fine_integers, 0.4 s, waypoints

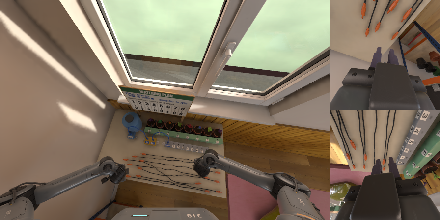R 181 -241 144, 4 -20 -98, 98 20 0, 23. L 136 291 145, -4 20 -98, -98 -21 0, 23. Base. Head 0 66. Camera 219 0 1018, 41 0 -91, 0 -100 0
18102,-24071,14437,18795,23017,-1984,2347,13588,29074,14457,-23299,18914,2429,2303,0,0,0,4,11535

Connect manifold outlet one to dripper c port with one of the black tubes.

18108,-24052,14422,18813,23003,-1985,2347,13592,29057,14446,-23303,18915,2430,2303,-2,-727,-291,6,11534
